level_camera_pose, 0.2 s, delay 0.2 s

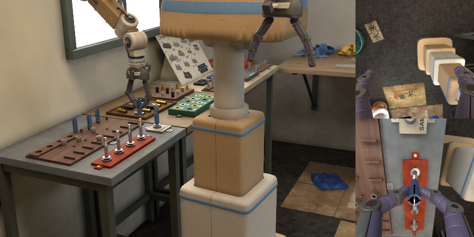R -159 504 1774, 0 100 0, 87 0 -48, 12, tips 0 -15 145, 0 14 146. L 231 226 1148, 0 100 0, -84 0 54, 126, tips 0 75 146, 0 -74 147. Base. Camera 641, -1 30 95, 100 3 0
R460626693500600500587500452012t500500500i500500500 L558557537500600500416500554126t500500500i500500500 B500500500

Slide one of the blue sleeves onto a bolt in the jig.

R460629693499600502589502454000t500509497i500486495
